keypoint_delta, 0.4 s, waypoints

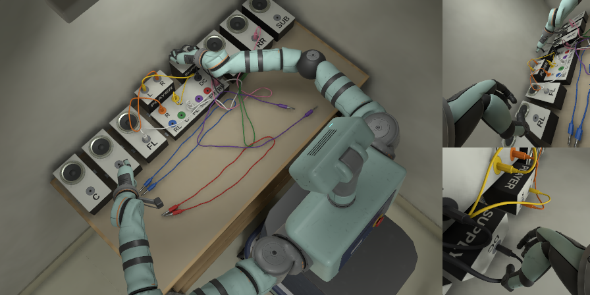R -141 1285 824, -24 49 84, -96 -1 -27, 22, tips 13 15 91, 14 63 92, 6 36 62. L -264 1189 338, -8 97 24, 30 26 -92, 12, tips 14 -22 90, 14 -57 91, 6 -37 62. Base. Camera 1421, 0 94 34, 100 0 0

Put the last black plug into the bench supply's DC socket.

R505483480538501511464502490t500471511i499517513m500500499 L500500501502501495499499503t500500500i500500500m500500500 B500500500
